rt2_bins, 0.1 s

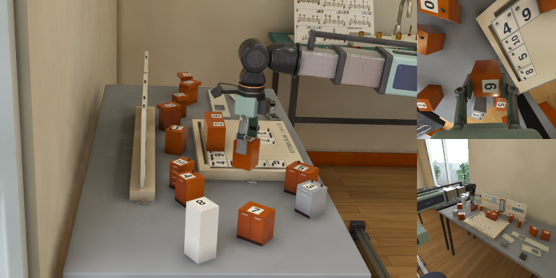R 670 4 91, 0 0 -100, -51 -86 0, 49. Camera 896 1551 717, -8 -93 -37, -100 6 5

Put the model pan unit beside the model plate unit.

0 131 120 130 128 128 114 150
